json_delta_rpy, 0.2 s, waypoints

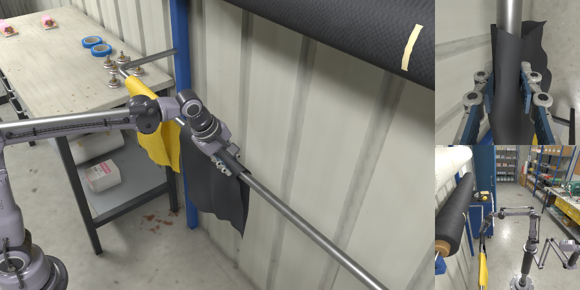R 524 -130 1102, 43 -10 -90, -90 0 -43, 26. Camera 57 -682 1753, 47 62 -63, 79 -61 0

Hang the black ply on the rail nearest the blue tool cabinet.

{"arm": {"position": {"x": -0.1, "y": 0.6, "z": 2.5}, "rotation": {"roll": 0.3, "pitch": -0.2, "yaw": 0.3}, "grip": 0.00}}
